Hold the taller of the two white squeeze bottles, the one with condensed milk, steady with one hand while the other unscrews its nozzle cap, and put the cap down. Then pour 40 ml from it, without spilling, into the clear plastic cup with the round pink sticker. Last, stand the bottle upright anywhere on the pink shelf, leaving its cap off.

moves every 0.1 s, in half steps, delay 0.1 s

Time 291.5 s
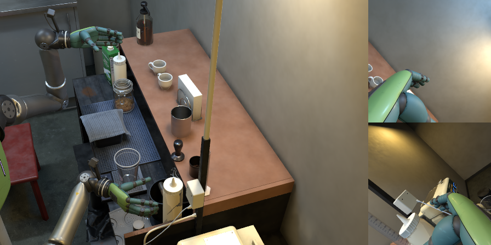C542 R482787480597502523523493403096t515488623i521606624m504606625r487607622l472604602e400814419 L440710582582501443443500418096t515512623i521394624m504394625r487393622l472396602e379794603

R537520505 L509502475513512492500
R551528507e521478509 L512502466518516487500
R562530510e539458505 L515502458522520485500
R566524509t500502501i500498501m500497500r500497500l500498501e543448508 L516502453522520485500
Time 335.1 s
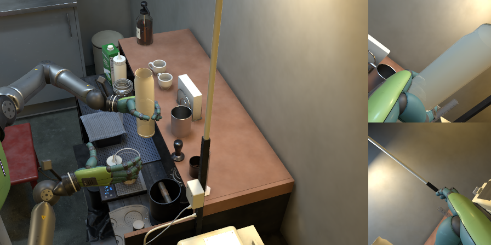C542 R457733474543490590589489456096t515464606i521630607m504631608r487631605l469625583e401800383 L480752543564504423423507436017t515468620i521426624m504446622r488431621l473410608e368766617

L505496564500484498500e469464510
L505498554500488500500e474502503
L506500562500488500500m500508497r500503499l499500500e474536499
L507496582500482500500r500506498e469564492
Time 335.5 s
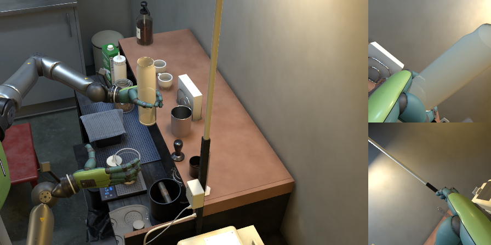C542 R457733473543490590589489456096t515464606i521630607m504631608r487631605l469625583e400801382 L482751557572504430430508429017t515468620i521426624m504446622r488429621l473410608e361764618

L507496600500478500500e468578488
L508496606500478500500r500498501
L508498606500478500500r500495501
L508498604500476500500
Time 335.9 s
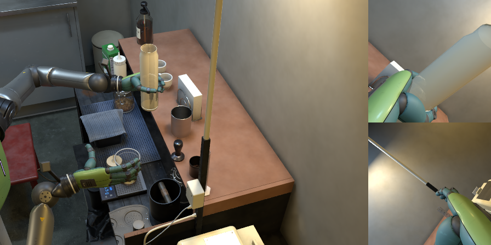C542 R457733473543490590589489456096t515464606i521630607m504631608r487631605l469625583e401801382 L483751581582504443443507418017t515468620i521426624m504446622r488428621l472410608e355776616

L510498606500476498500m501507497r500499500e487514496
L510496606500476498500r500507499e492506499
L510498604498476500500e496502499
L510498604500478500500t505462482r500501500e500502500
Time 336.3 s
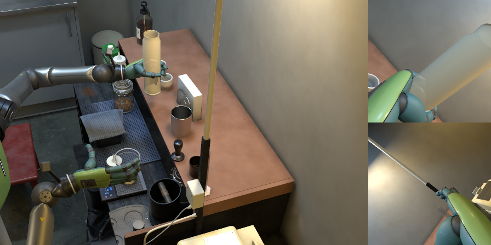C542 R457733473543490590589489456096t515464606i521630607m504631608r487631605l469625583e401801382 L486750601590504457457507410017t515468620i522426625m504445622r488433621l472410608e353778616

L510498604500478500500r500494501l500501500e504498499
L510498604500476500500e508496501
L510498602500476500500e512492502
L510500606500476500500r500504499l500502501e516490502
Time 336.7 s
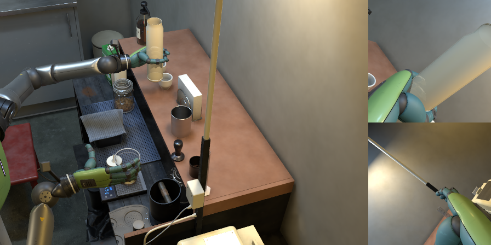C542 R457733473543490590589489456096t515464606i521630607m504631608r487631605l469625583e401801382 L488750628597504475474507404017t515468620i522426625m504445622r488427622l472410608e354777616

L510498604500478500500r500507498e519486504
L510498606500476500500i499514498r500505499e523480503
L510500606500476500500m500507498r500496501l500501500
L510498604500476500500e534488499
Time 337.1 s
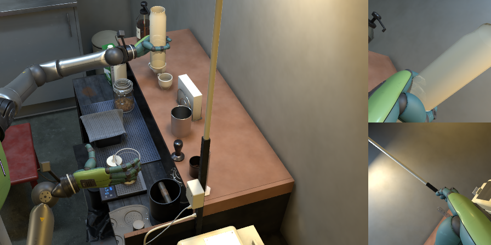C542 R457733473543490590589489456096t515464606i521630607m504631608r487631605l469625583e401801382 L490750649599503489489508401017t515468620i521427624m504445622r488432621l473411608e359773617

L510498604500476500500e540490497
L511500599500478500500m501508497r500501500e544486496
L511502595500478500500r500505499
L509512596500478500500
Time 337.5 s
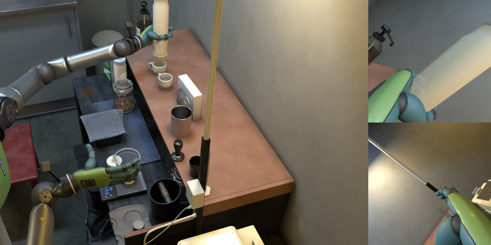C542 R457733473543490590589489456096t515464606i521630607m504631608r487631605l469625583e401801382 L492750672600503506505508400017t515468620i521427624m505445623r488430621l473411608e369771616

L510526593498478500500r500497500
L510544573500484500500
L509556549500488500500
L505560526r500505499
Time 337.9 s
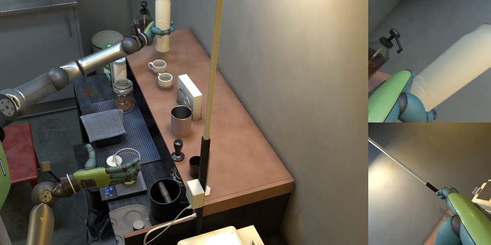C542 R457733473543490590589489456096t515464606i521630607m504631608r487631605l469625583e401801382 L494760689598503518518507402017t515468620i521427624m505445623r488427621l473411608e382777610

L505552509t506462482r500508499
L502538502500498500500
L500526500r500495501e501510496
Le498502500
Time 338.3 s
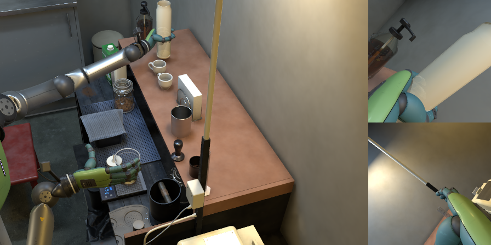C542 R457733473543490590589489456096t515464606i521630607m504631608r487631605l469625583e401801382 L494768690598503519519507402017t516468620i521427624m505445623r488433620l473411608e385781607

hold
Lr500501500
Lr500507499
L500502500
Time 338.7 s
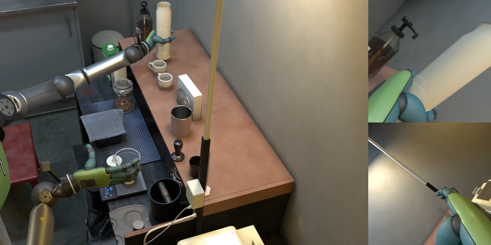C542 R457733473543490590589489456096t515464606i521630607m504631608r487631605l469625583e401801382 L494768690598503519519507402017t516468620i521427624m505445623r488430621l473411608e385781607

L500506500r500497500
L500508500
L500510500
L500510500r500502500
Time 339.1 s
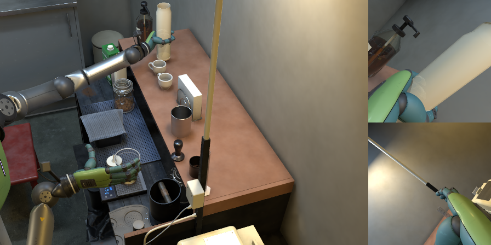C542 R457733473543490590589489456096t515464606i521630607m504631608r487631605l469625583e401801382 L494770690598503519519507402017t516468620i521427624m505445623r488428621l473411608e385782606

L500512500r500507499
L500512500
L500512500r500496501
L500510500
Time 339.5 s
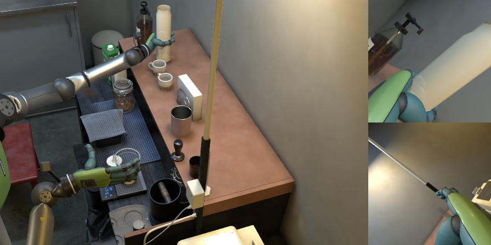C542 R457733473543490590589489456096t515464606i521630607m504631608r487631605l469625583e401801382 L494773690598503519519507402017t516468620i521427624m505445623r488430621l473411608e386784605

L500510500
L500510500
L500500500t504462482i500513499r500504499
hold
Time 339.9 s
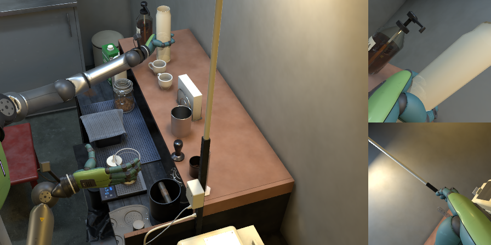C542 R457733473543490590589489456096t515464606i521630607m504631608r487631605l469625583e401801382 L494773690598504519519507402017t517468620i521427624m505445623r488428622l473411608e386784605

hold
Lr500497501
hold
hold
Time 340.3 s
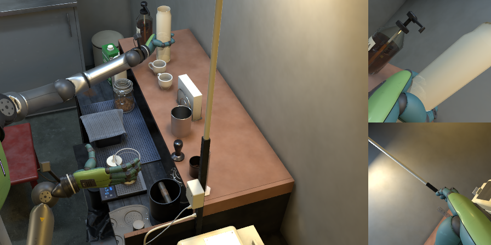C542 R457733473543490590589489456096t515464606i521630607m504631608r487631605l469625583e401801382 L494773690598503519519507402018t516468620i522426625m505445623r488428622l473411608e386784605

Lt503465485i500511499m499506498l501501500
Lt503470491i500504500m499502499r500498500
Lt499501505i500486500m499481503r500490500l500498499
Lt499538503i501460491m499451498r500474498l499492497
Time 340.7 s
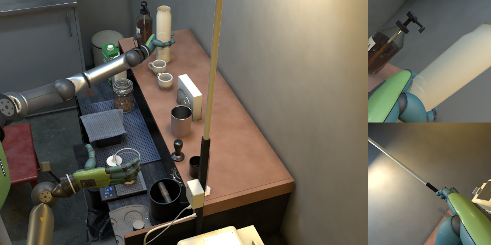C542 R457733473543490590589489456096t515464606i521630607m504631608r487631605l469625583e401801382 L494773690598503519519507402035t516474624i522414625m504433625r488421622l473410607e386784605

Lt503559489i501453483m500439490r500457490l496475487
Lt501554483i499464484m500450485r500459486l495470481
Lt499533482r500473488l498476481
Lt497513489i499494496r500488494l500488488
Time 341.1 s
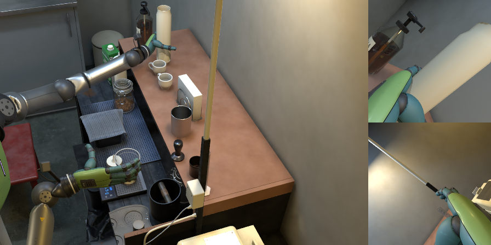C542 R457733473543490590589489456096t515464606i521630607m504631608r487631605l469625583e401801382 L494773690598503519519507402096t516534609i521372608m504375612r488376609l469379588e386784605

Lm500494495r500492494
Ll500497496
L496500499m500497498r500496497
L490498497
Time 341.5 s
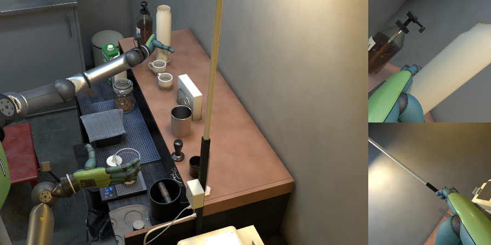C542 R457733473543490590589489456096t515464606i521630607m504631608r487631605l469625583e401801382 L494773690598503519519507402096t515536606i521371607m504370608r488370604l470376585e385785605

L479496497
L471496494e463514509
L461494493e451516513
L450492491
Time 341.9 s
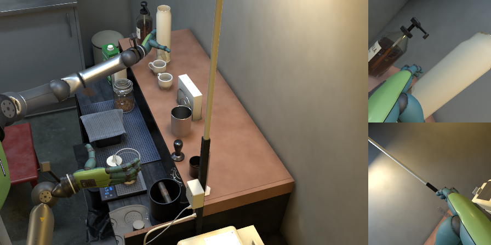C542 R457733473543490590589489456096t515464606i521630607m504631608r487631605l469625583e401801382 L487772689598503519519507402096t515536606i521371607m504370608r487369604l470377585e377787608

L440484490
L436478486
L431474485
L429470485
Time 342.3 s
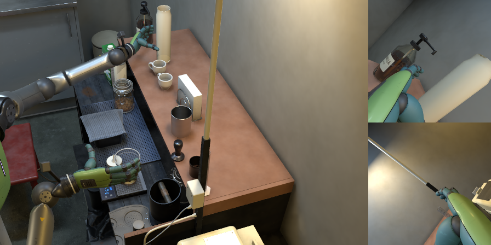C542 R457733473543490590589489456096t515464606i521630607m504631608r487631605l469625583e400801382 L471767685598503520519507402096t515536606i521371607m504370608r487369604l470377585e360788611

L440474490e435492509
L453478492e448494505
L467484494
L477490495
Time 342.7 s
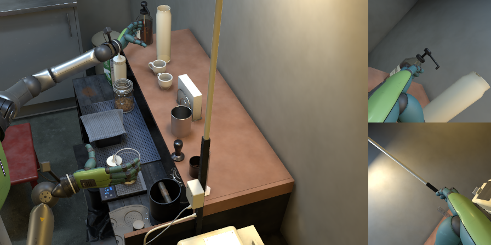C542 R457733473543490590589489456096t515464606i521630607m504631608r487631605l469625583e400801382 L462762684598503519519507402096t515536606i521371607m504370608r487369604l470377585e348787612

L488494498
hold
hold
hold
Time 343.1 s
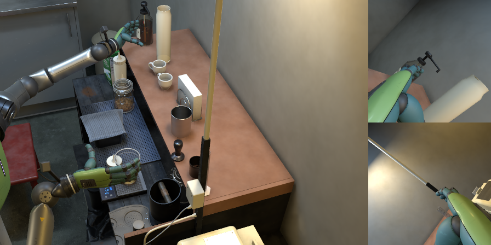C542 R457733473543490590589489456096t515464606i521630607m504631608r487631605l469625583e401801382 L461762683598503519519507402096t515536606i521371607m504370608r487369604l470377585e347787612

hold
hold
hold
hold
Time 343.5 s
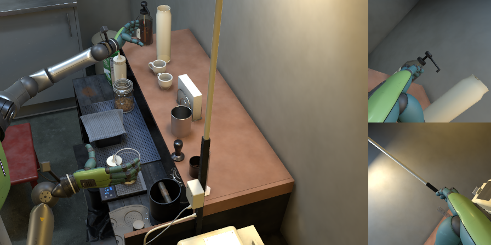C542 R457733473543490590589489456096t515464606i521630607m504631608r487631605l469625583e401801382 L461762683598503519519507402096t515536606i521371607m504370608r487369604l470377585e347787612

hold
hold
hold
hold
